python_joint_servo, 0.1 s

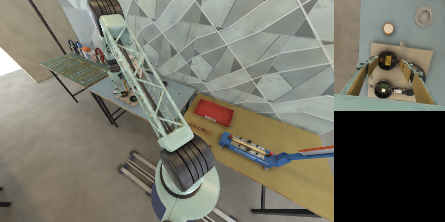R joints 26 58 77 -1 45 -25, 878 -411 58, 0 -1 -100, 0 -100 1, 86. Torso joints 205. Base. Camera 19 144 791, 34 -57 -75, -86 -52 0
arm.servo_j([0.448, 1.019, 1.336, -0.012, 0.784, -0.436])
arm.gripper.move(0.086)
torso.move(0.205)
base.move(0.000, 0.000, 0.000)

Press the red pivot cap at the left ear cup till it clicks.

arm.servo_j([0.452, 1.019, 1.335, 0.006, 0.786, -0.453])
arm.gripper.move(0.085)
